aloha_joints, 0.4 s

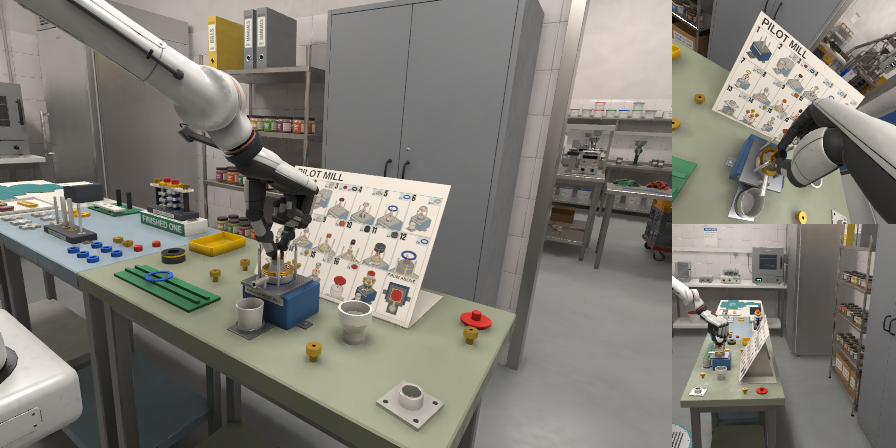R joints 25 -10 131 19 27 -43, 522 -144 148, 4 0 -100, 99 -16 4, 3, tips 17 49 175, 24 83 177, 9 63 90, -14 60 80, -31 60 72. Torso joints 514. Base. Camera 3 -631 371, 80 55 -25, 57 -82 5
[0.428, -0.180, 2.285, 0.330, 0.473, -0.747, 0.02, 0.017, 0.049, 0.175, 0.024, 0.083, 0.177, 0.009, 0.063, 0.090, -0.014, 0.060, 0.080, -0.031, 0.060, 0.072, 0.514, 0.000, 0.000, 0.000]

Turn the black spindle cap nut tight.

[0.330, -0.204, 2.304, -0.210, 0.422, 0.040, 0.00, 0.028, 0.082, 0.162, 0.028, 0.052, 0.163, 0.009, 0.064, 0.090, -0.014, 0.061, 0.079, -0.031, 0.060, 0.072, 0.514, 0.000, 0.000, 0.000]
